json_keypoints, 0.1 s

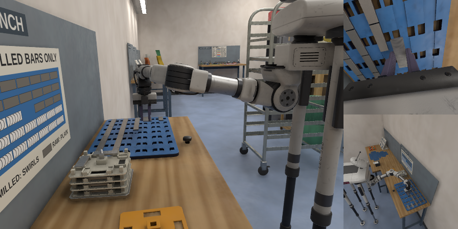R 793 -199 72, 1 0 -100, -96 -27 -1, 24. Base. Camera 462 926 377, 17 -95 -24, -99 -17 -3
{"arm": {"points": [791.6, -199.0, 192.1, 813.9, -193.4, 72.3, 771.3, -205.3, 72.0]}, "base": [0.0, 0.0, 0.000]}

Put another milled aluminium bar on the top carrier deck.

{"arm": {"points": [784.3, -143.3, 202.1, 802.5, -138.0, 82.2, 767.5, -147.4, 82.0]}, "base": [0.0, -0.1, 0.000]}
